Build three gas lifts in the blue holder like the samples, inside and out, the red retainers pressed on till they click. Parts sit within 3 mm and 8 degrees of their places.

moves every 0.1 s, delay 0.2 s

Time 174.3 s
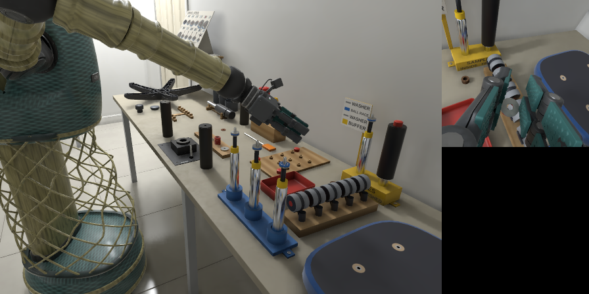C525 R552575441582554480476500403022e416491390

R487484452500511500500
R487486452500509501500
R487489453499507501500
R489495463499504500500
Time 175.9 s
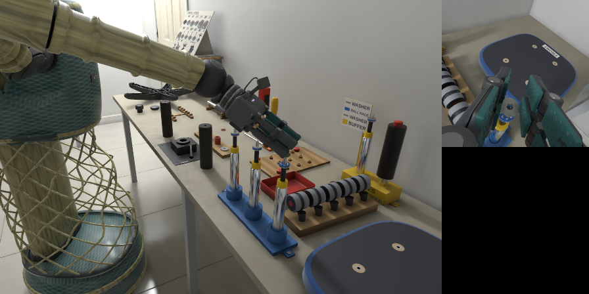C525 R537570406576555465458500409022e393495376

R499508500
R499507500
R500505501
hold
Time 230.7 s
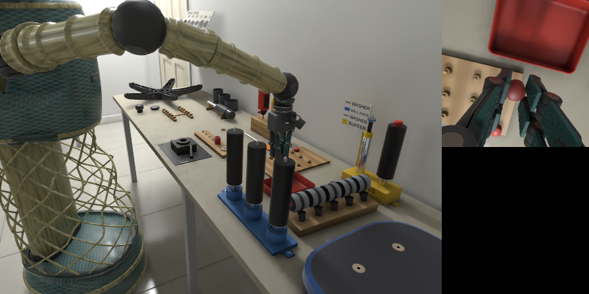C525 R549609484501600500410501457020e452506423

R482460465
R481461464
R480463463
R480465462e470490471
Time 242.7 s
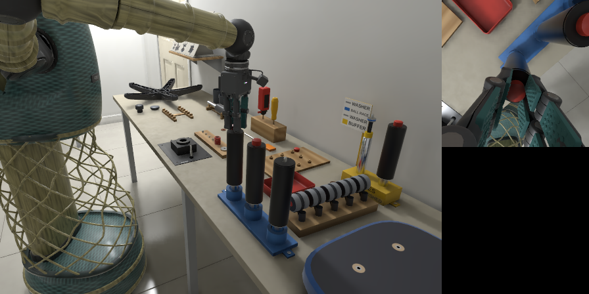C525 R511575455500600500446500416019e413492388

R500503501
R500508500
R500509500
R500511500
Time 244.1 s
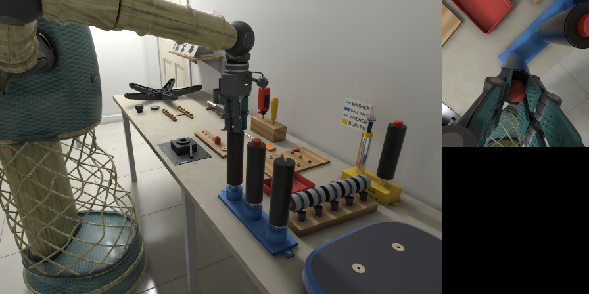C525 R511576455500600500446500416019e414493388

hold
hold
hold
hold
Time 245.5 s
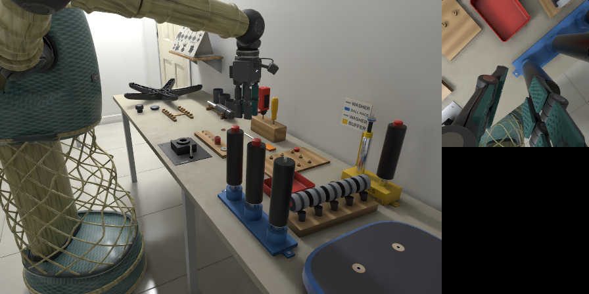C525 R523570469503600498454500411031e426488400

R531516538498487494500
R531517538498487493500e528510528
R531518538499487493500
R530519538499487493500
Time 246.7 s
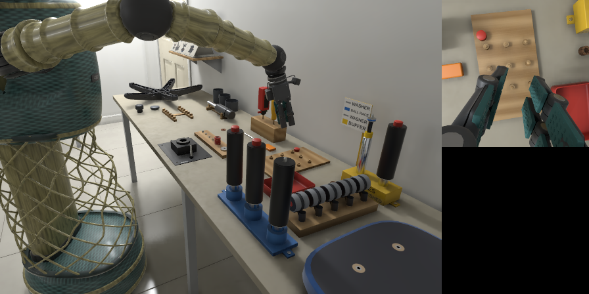C525 R563597519530595503512500401031e461506440

R527529533502487493500
R527530532501487493500
R525532531501489494500
R523533529502492496500
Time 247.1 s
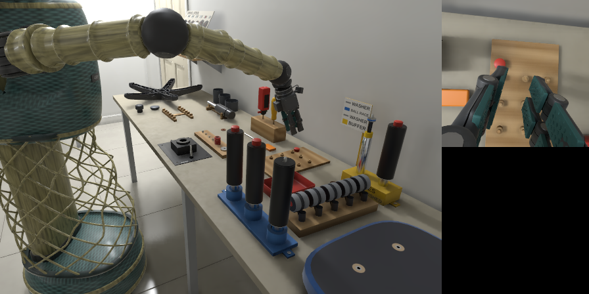C525 R575610534536592512531500405031e467519453

R517529521501495497500
R509524512
R504513504
R501504500
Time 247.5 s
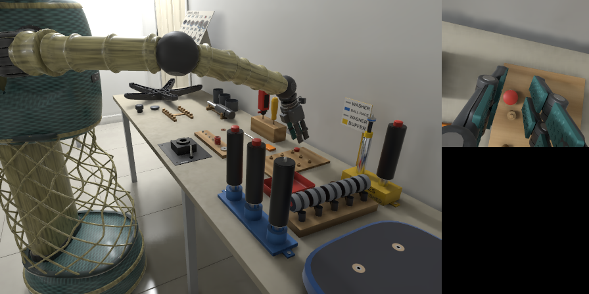C525 R583623544538591516539500408031e471531464

hold
hold
R499510498
R499519497
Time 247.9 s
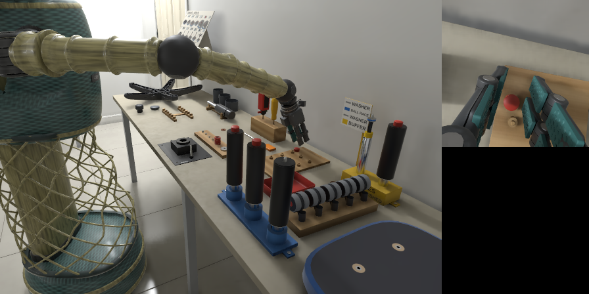C525 R583624544539591516539500408031e471531464

R499518497
R500510499
R500504500
hold
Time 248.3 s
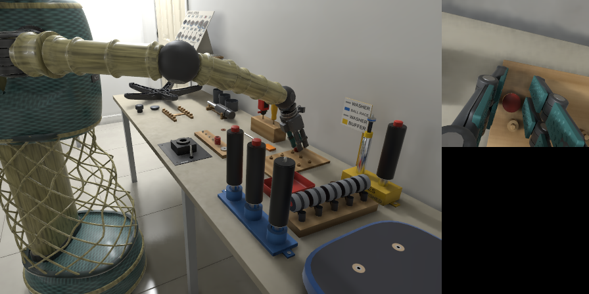C525 R583631543539591516539500408031e471535464

hold
R499500500500499500469
hold
hold
hold
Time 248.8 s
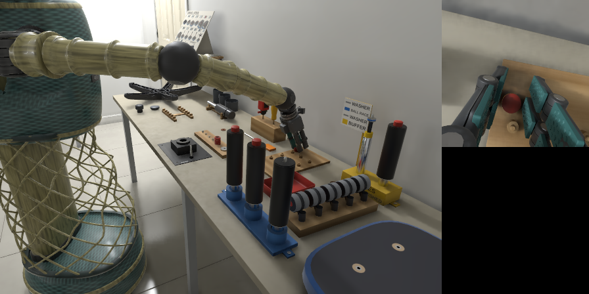C525 R583631543539591516540500408023e471536464

hold
hold
R499486498
R498473494500501500500
R493467480500502500500
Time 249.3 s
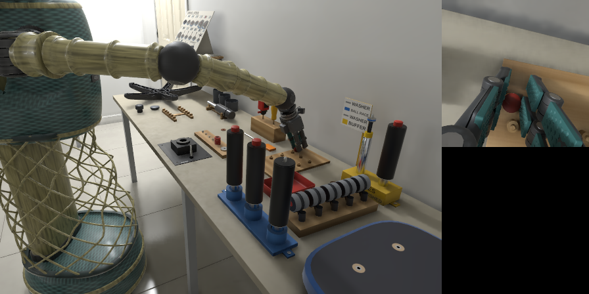C525 R582629542539591516540500408022e471534463

R487469467501504500500
R486473456501507500500
R484476453500509501500
R483477453500511501500
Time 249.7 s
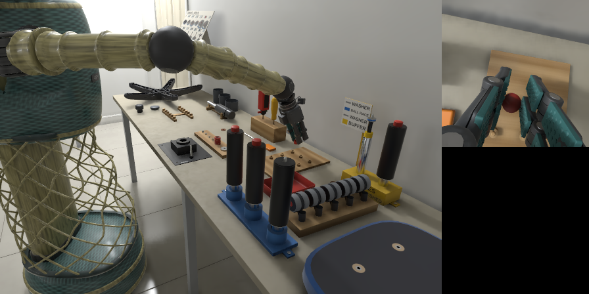C525 R578616529541590514533500406022e467522449

R483477453500512501500
R483478452500512501500
R484478451500512501500
R484478451500512501500e478483466
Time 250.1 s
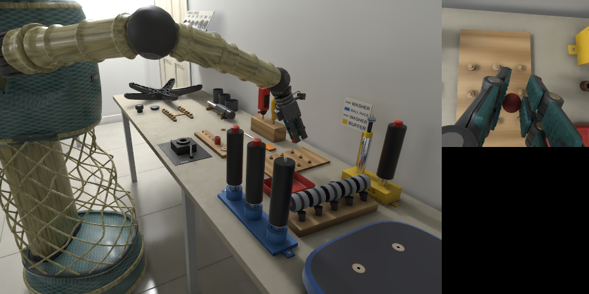C525 R571606508543590507517500401022e458512433

R483479452499512501500e477485467
R483479452499512501500
R483479452500512501500
R483479452500512501500
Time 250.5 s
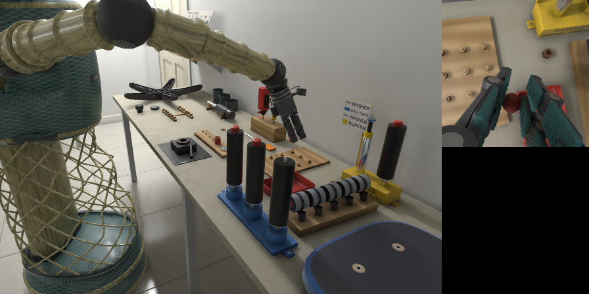C525 R563596487543590500499500400022e448504418

R483479451500512500500
R483479451500512500500
R483479452500512501500
R483480452499511501500
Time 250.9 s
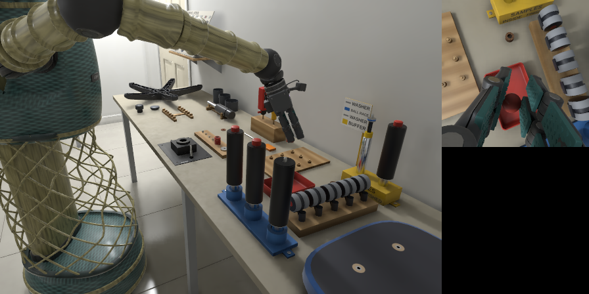C525 R556587465543590493481501402022e436498405

R484480451499512501500
R483481452500512501500e473497477
R483481452500512500500
R483481452499512500500
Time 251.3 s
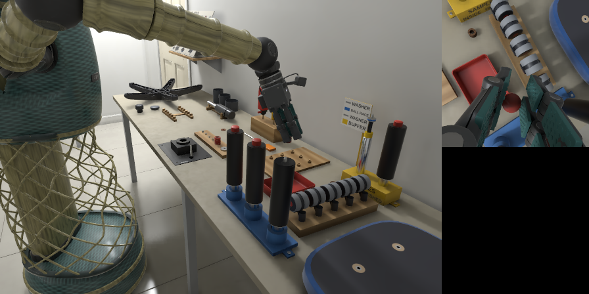C525 R548578444540591485464501407022e424495394

R483481452499511501500
R483482453500509501500
R484484454500507500500
R487491462499504500500
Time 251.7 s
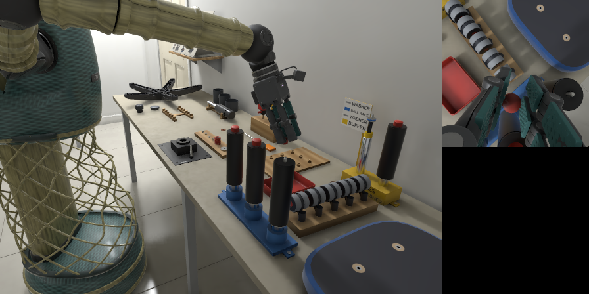C525 R540570422537591479449501414022e411494386

R491498474
R496501488
R499500497500501500500
hold
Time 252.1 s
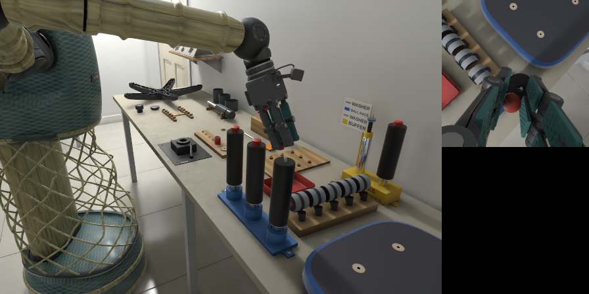C525 R536568410536591477446500416022e404496381

hold
R506503493
R511506486
R508508490
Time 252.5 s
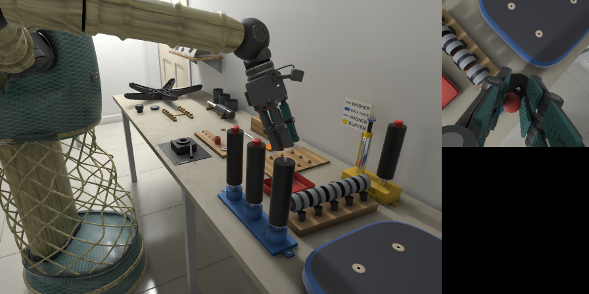C525 R537568408536591477446500416022e405496381

R502508497
R498507500
R497506500
R498504500
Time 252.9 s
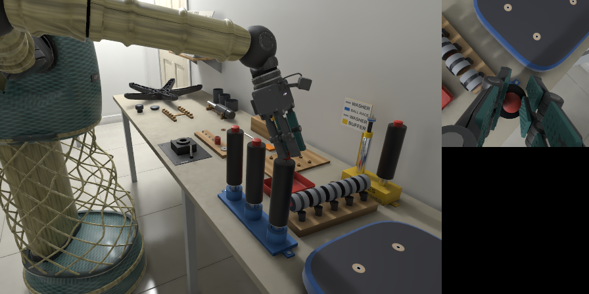C525 R539572405536591477446500416022e406497381

hold
hold
R499499501
hold
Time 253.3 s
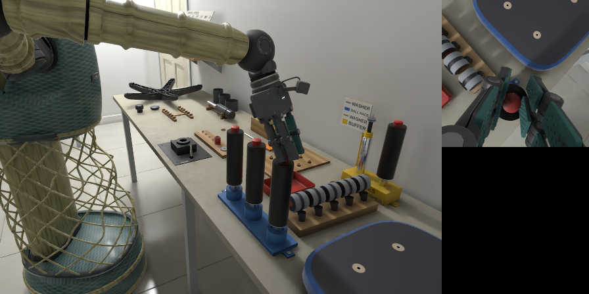C525 R539573405536591477446500416022e406498381

hold
R500503500
R500507501
R500510501
R500513500
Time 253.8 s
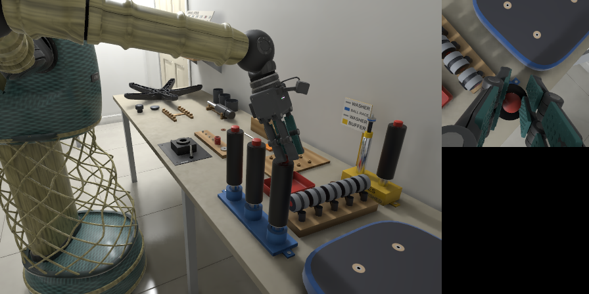C525 R538573405536591477446500416022e406498381

R500514499
hold
hold
R501506499e500505499
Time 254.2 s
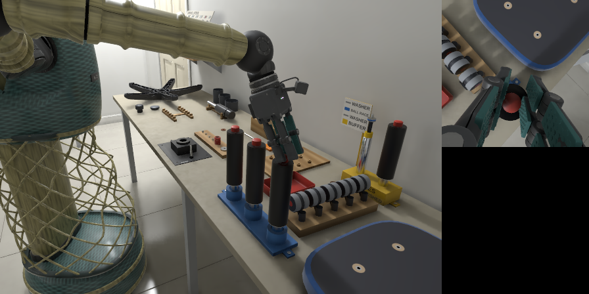C525 R538573406536590477446501416022e406498381

R501499499
R501497499
R500497500
hold
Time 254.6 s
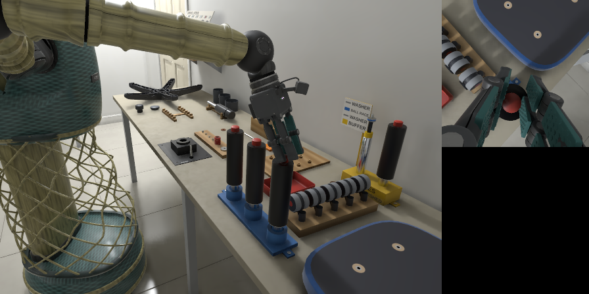C525 R539573405536591478446501416022e405499381

hold
hold
R499497501499500500510
R499497501499500500508
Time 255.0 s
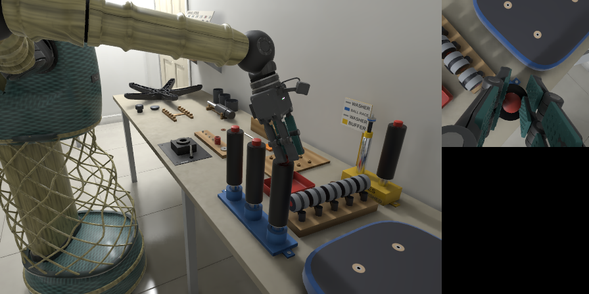C525 R539573405536591478446501416022e405499381

hold
hold
hold
hold
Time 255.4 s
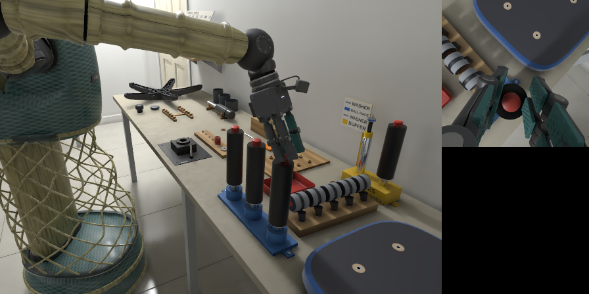C525 R538573405536590477446500416031e405498381

hold
R499483502500500500529
R496467503
R486457507
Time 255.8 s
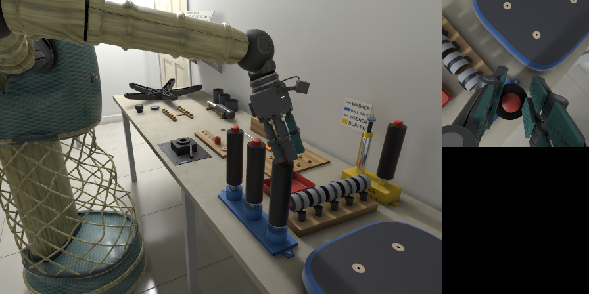C525 R538570405536591477446500416033e405498381

R477457510
R475466511
R479478509
R488489506
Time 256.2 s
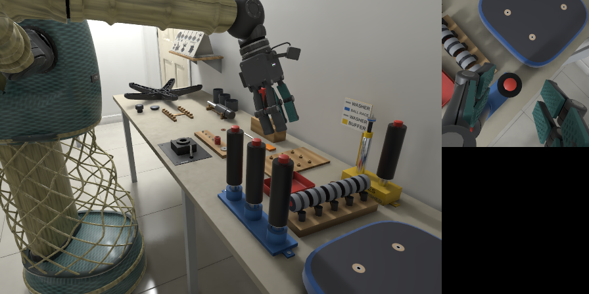C525 R530553409536590477446501416060e397492378

hold
hold
hold
hold
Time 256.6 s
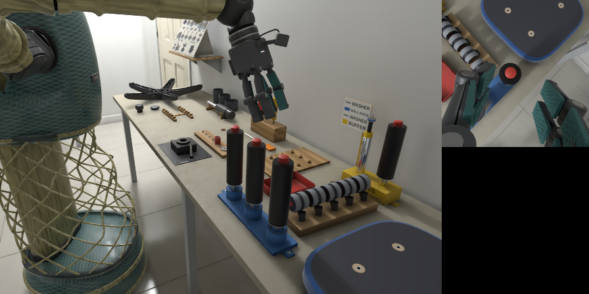C525 R527550410536590477446500416060e395492378

hold
hold
hold
hold
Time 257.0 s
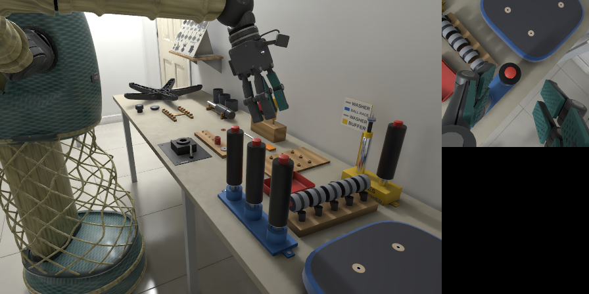C525 R527550410536591477446500416060e395492378

hold
hold
hold
hold
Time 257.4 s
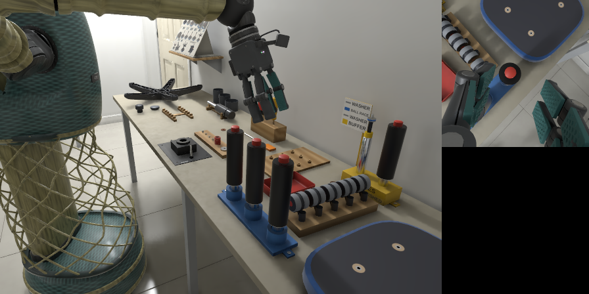C525 R527550410536591477446500416060e395492378

done
